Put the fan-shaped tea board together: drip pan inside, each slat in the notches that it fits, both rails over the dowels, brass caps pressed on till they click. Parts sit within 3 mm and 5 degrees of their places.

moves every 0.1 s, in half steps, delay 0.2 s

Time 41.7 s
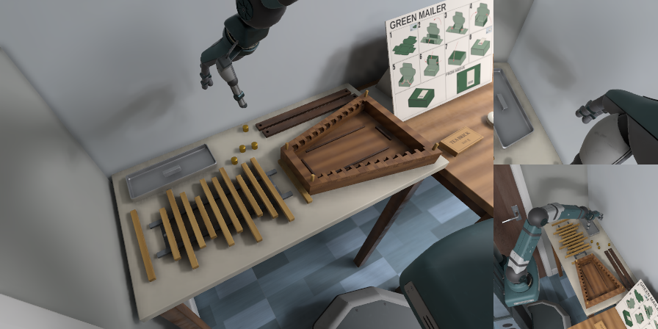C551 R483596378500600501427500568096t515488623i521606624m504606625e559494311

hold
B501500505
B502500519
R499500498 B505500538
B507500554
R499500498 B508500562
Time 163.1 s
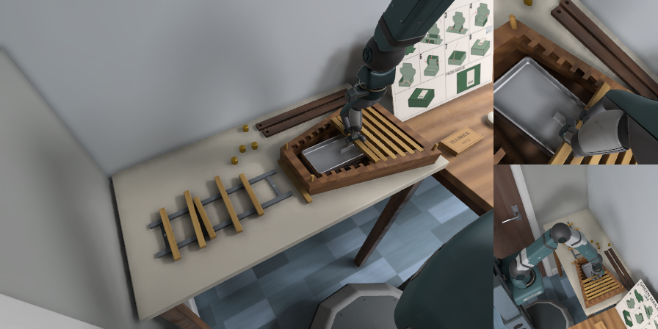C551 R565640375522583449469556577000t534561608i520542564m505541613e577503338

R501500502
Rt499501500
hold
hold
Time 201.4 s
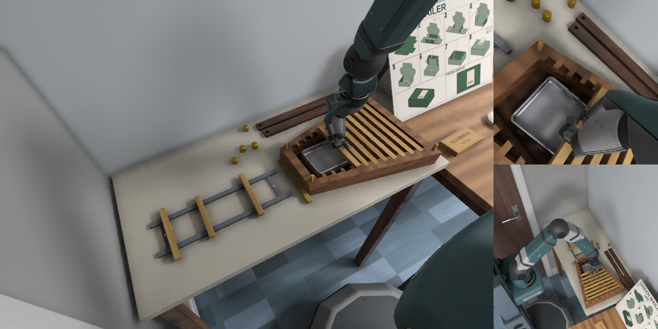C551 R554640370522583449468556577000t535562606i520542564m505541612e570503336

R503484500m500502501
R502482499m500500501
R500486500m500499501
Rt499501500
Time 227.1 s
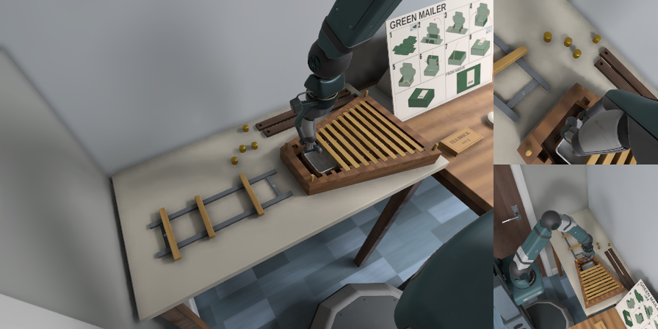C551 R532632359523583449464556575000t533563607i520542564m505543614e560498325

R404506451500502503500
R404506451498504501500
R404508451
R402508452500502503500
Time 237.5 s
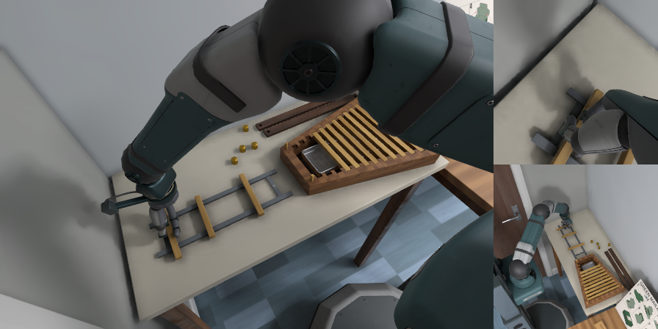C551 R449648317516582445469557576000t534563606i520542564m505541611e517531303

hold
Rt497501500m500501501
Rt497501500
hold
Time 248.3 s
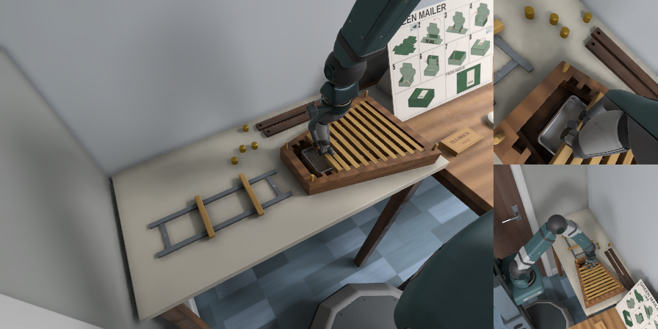C551 R543640365522583449467556576000t531560608i520542564m505540612e564503333

Rt503503499m500505502
Rt500497503m500504504
Rt499495504i499500500m500502503
Rt498496503m500500502
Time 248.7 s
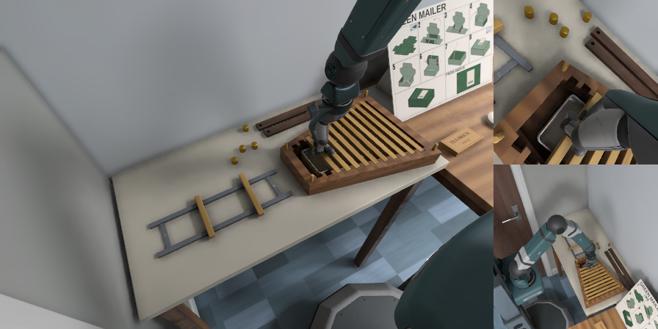C551 R544640365522583449467556576000t538568604i521542564m505542610e564502333

Rt499497502m500498501
Rm500497501
Rm500497501
Rm500499501
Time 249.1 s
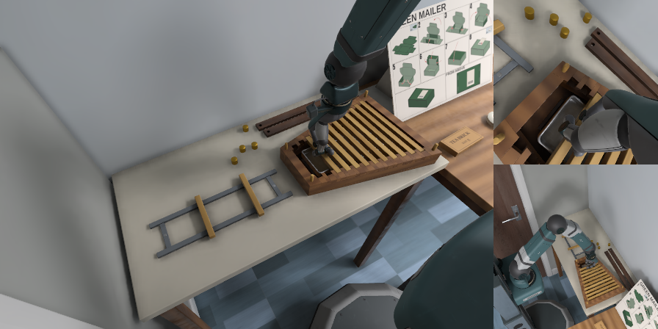C551 R543640365522583449467556576000t537562608i520542564m505541612e564503333

Rm500501500
R500498500m500504500
R500484500m500505500
R497468500m500505500
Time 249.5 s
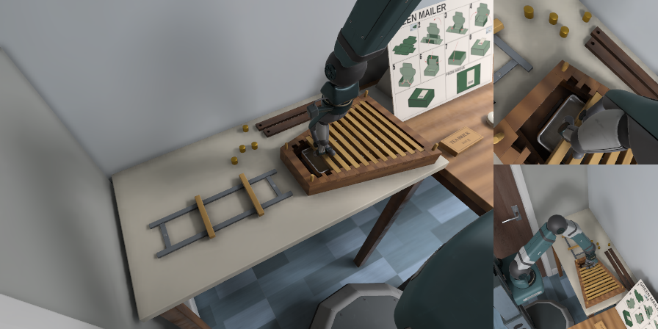C551 R544640365522583449467556576000t537562608i520542564m505539612e564503333

R481462491m500501500
R463464482498502501500m500499500
R442478470m500498500
R426492462498502501500m500498500
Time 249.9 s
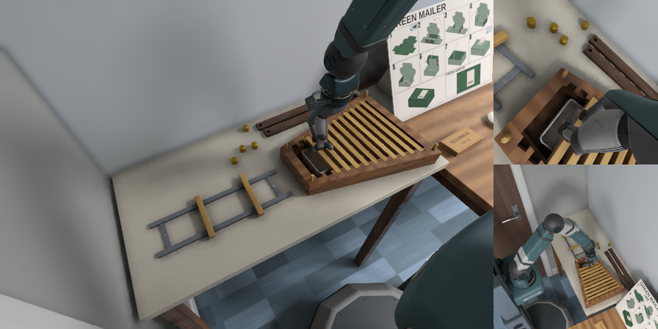C551 R540633363521583448468556576000t537562609i520542564m505543612e564498328

R414502455498504501500
R408506453
R405512452498504501500
R412518455500504503500
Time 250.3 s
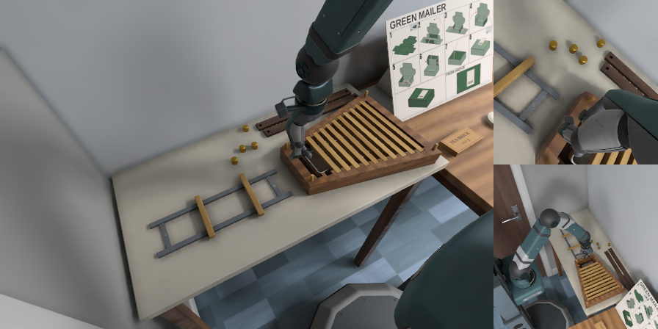C551 R525632355520583447469556577000t537562609i520542564m505541612e558498324

R422520460500504503500
R434520466
R443520472500502500500
R451518476
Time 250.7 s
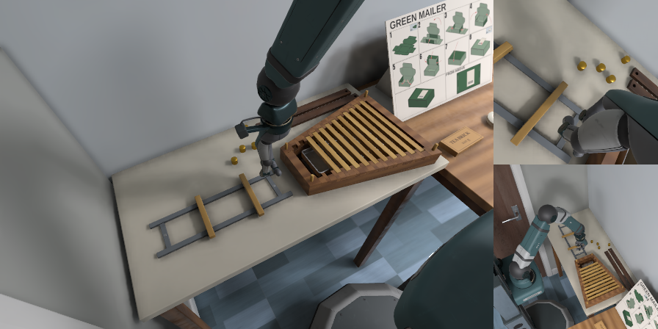C551 R506636345518583446470556577000t537562609i520542564m505541612e545503319

R463512482500502500500
R476508487
R488502494501500502500
R496500498
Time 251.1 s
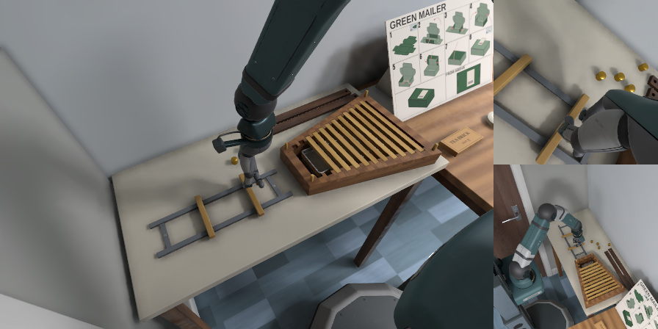C551 R498639342517582446471557577000t537562609i520542564m505541612e541506318

hold
hold
Rm500501502
hold
hold
Rm500501500
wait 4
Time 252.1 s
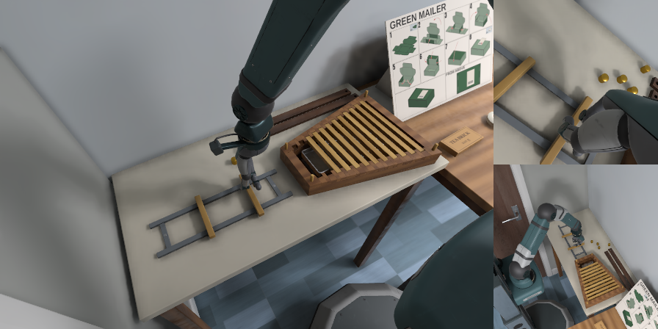C551 R497639341517583446470556577000t537562609i520542564m505543614e540507318

hold
R500512500
R502524499500502500500
R503526500
R501522502
R500520500
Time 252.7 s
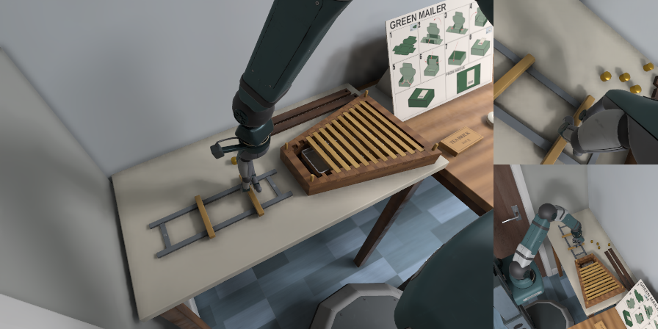C551 R497642341516583446471556577000t537562609i520542564m505543614e539508318

R500520500
R500518500
R500514500
R500508500
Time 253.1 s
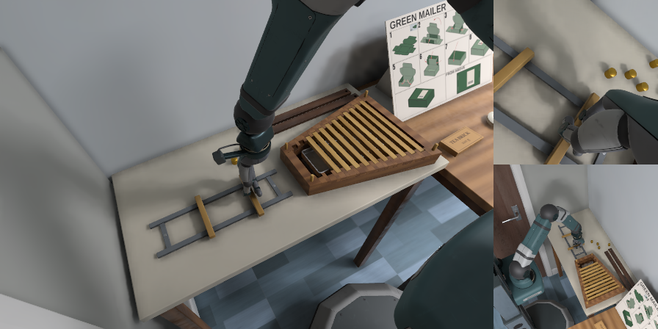C551 R497646341516583446471556577000t537562609i520542564m505543614e537511320

R500504500
hold
hold
Rt494500501
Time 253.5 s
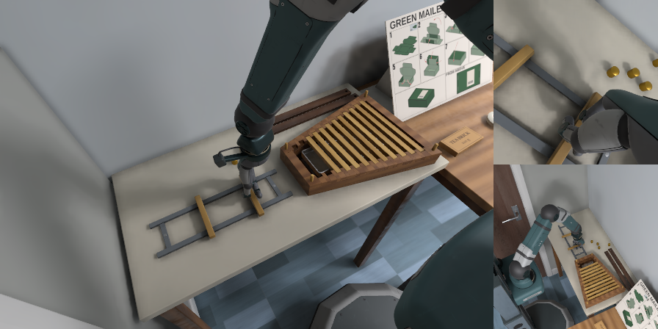C551 R497648341516583446471556577000t537562609i520542564m505543614e536513320

hold
Rt494500501
Rt495501499
Rt495500500m500500501
Rt496499500
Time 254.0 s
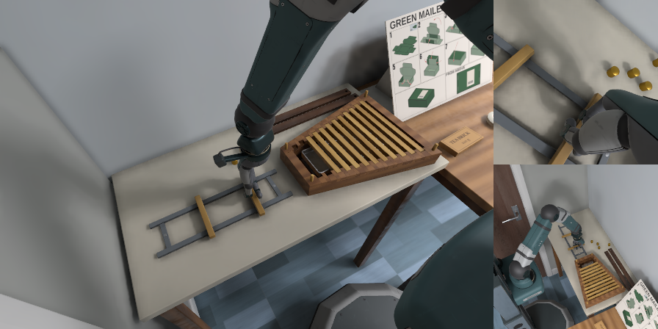C551 R497648341516583446471556577000t532562609i520542564m505543614e536513320

Rt496498501m500499501
Rt497498501
Rt497499500
hold
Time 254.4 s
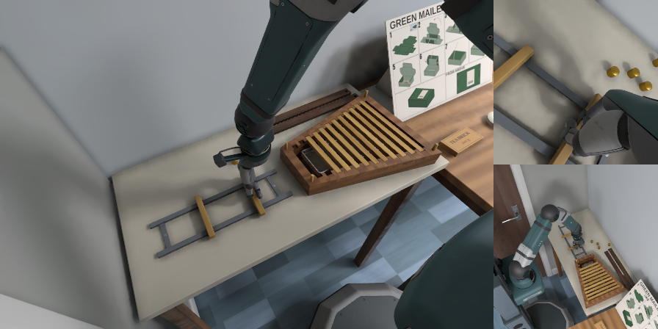C551 R497648341516583446471556577000t531561609i520542564m505543615e536513320

hold
R500490500
R501478502
R503466500
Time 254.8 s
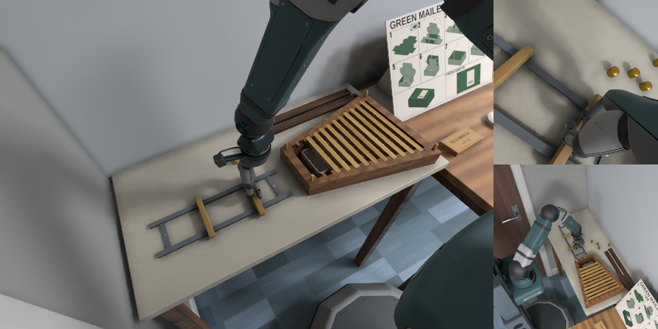C551 R497648341516583446471556577000t531560609i520542563m505542615e536513320

R507462503
R520460511
R537462521
R555462529499498498500
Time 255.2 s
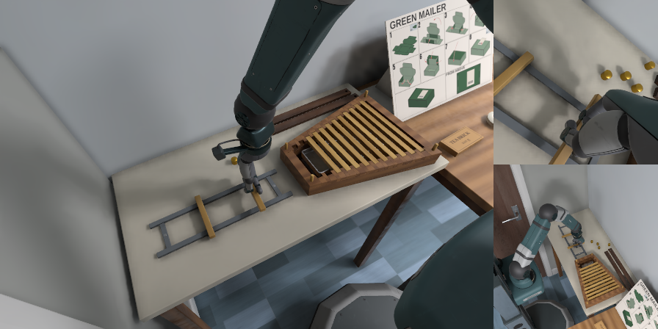C551 R498642341516583446471556578000t531560609i520542563m505542615e539508319

R570464536499496498500
R577468539
R579474539502496499500
R581484541
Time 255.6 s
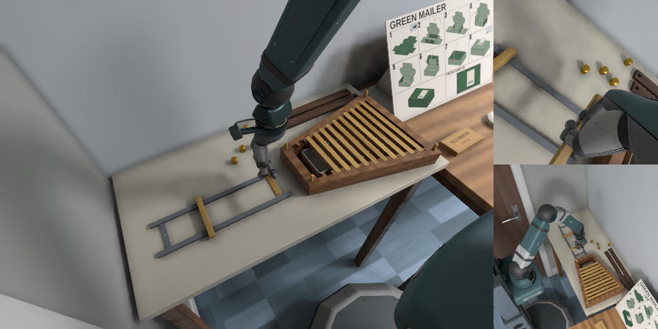C551 R510633348518583447470556577000t531560609i520542563m505542615e550500320

R582492543499496498500
R576498542499496498500
R567502536
R553512526500498500500
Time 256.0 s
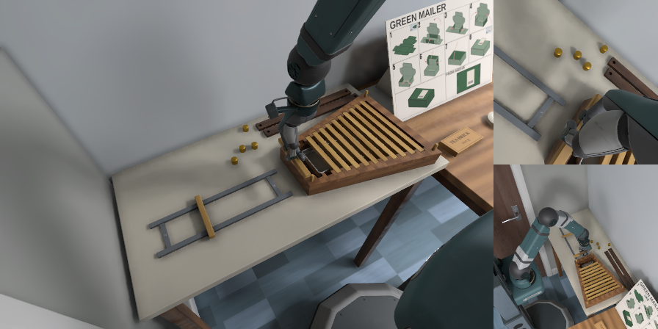C551 R525630356519583447469556577000t531560609i520542563m505542615e557497323

R538522519
R521528512
R508526504
R500516500500500500500
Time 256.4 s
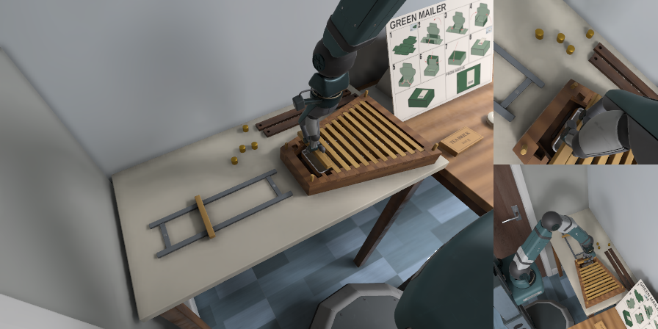C551 R537633362521583448468556576000t531560609i520542563m505542615e563499329

hold
hold
hold
R500502500503500500500
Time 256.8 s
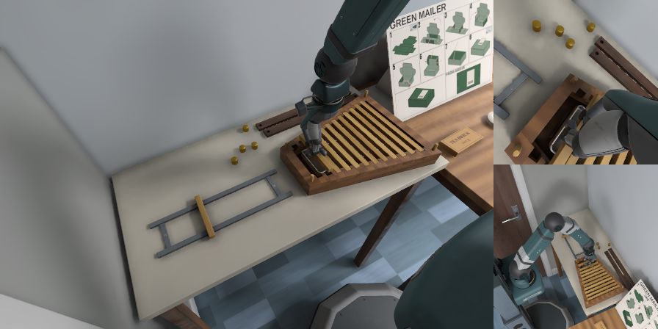C551 R538636362521583448469556576000t531560609i520542563m505542615e562501330

R501506502504500502500
R501508502504500502500
R498510501
hold
hold
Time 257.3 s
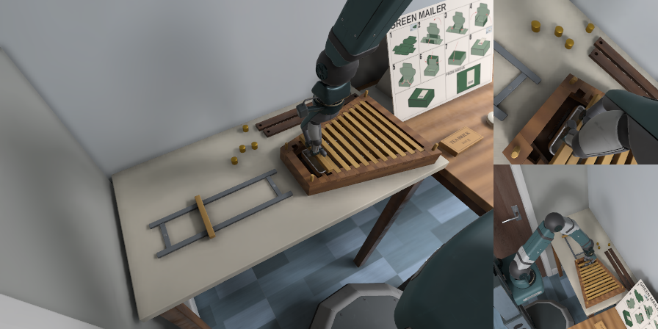C551 R538637362520584449468554578000t531560609i520542563m505542615e562501330

hold
R502504499
R502508499
R502506499
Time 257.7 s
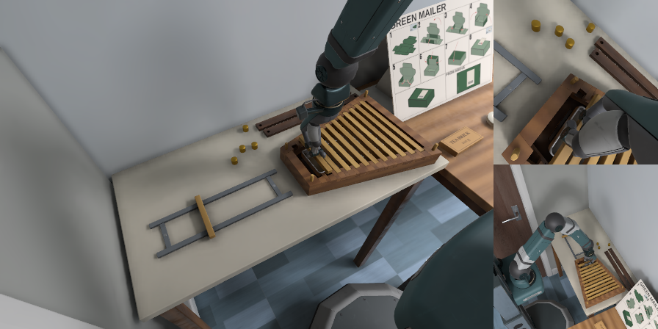C551 R538638362520584450468554578000t531560609i520542563m505542615e561502331

R502504499
R502502499499498498500
R500502500496498498500
R500502500496500498500
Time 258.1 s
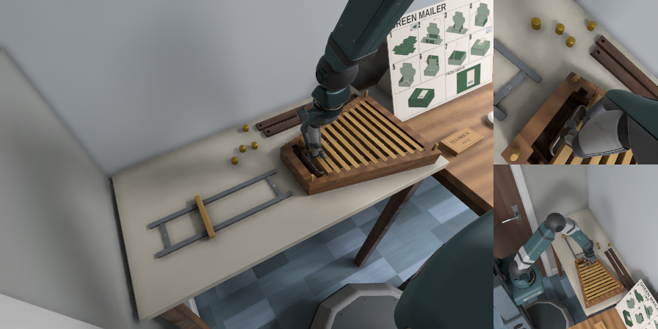C551 R538639362520584450468554578000t531560609i520542563m505542615e561502331

R501502502
hold
Rt497504499
R503502500t497508496i501499500
